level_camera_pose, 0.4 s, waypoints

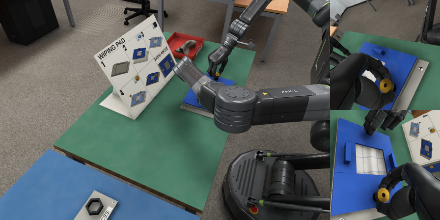R 254 670 914, 1 100 0, -84 1 -54, 21, tips 14 28 124, 24 64 125, 6 63 125, -10 43 56, -22 42 51. L 171 671 727, 1 100 1, -84 1 -54, 21, tips 16 -28 124, 24 -64 125, 6 -64 124, -10 -42 56, -22 -42 51. Base. Camera 720, 0 71 71, 100 0 0
R563668479501600500416501446021t500500500i500500500m500500500r500500500l500500500 L543668432501600501416501446021t500500500i500500500m500500500r500500500l500500500 B500500500

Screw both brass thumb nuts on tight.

R564668478501600500400501499006t505519494i499492498m500494497 L543668432500600500400500499007t501483495i499507498m500506498r500500501
